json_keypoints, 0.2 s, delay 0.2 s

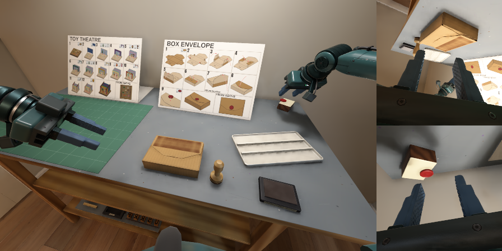R 639 -481 99, 60 -12 -79, 19 98 0, 44. L 397 179 137, 2 -76 -65, 100 3 1, 40. Base. Head -6 38. Camera 115 -9 374, 78 -8 -62, -10 -99 0
{"right": {"points": [567.2, -466.8, 194.2, 632.7, -512.8, 99.2, 645.1, -449.8, 98.9]}, "left": {"points": [393.9, 269.9, 214.4, 427.0, 179.3, 136.9, 366.7, 177.8, 136.4]}, "base": [0.0, 0.0, 0.000], "head": [-0.105, 0.664]}

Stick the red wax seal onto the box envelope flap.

{"right": {"points": [589.3, -485.8, 192.3, 650.8, -538.0, 97.9, 669.4, -476.6, 97.9]}}
